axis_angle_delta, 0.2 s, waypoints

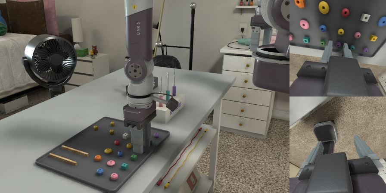R 313 -270 997, 0 0 -100, 0 -100 0, 94. L 335 368 807, -1 0 -100, 31 -95 0, 31. Base. Camera -163 826 1206, 68 -65 -35, -69 -72 -1

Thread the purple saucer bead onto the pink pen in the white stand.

right position: 0.0 0.0 0.0
left position: 0.0 0.0 -0.8; rotation: 0.40 -0.91 -0.13 0.5; gripper: 3.1
base: 0.0 0.0 0.0
